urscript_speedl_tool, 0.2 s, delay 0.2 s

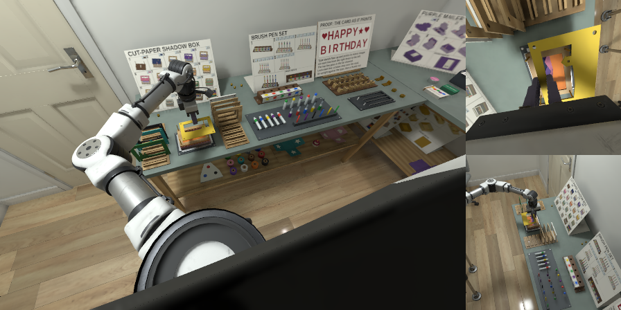R -171 537 562, 1 100 2, 31 1 -95, 15. Base. Camera 643, 0 82 57, 100 0 0

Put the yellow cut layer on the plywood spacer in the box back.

speedl(in_tool([-0.044, -0.053, 0.040, 0.00, 0.00, 0.00]), a=5)
rq_move(255)
set_base([0.000, 0.000, 0.00])
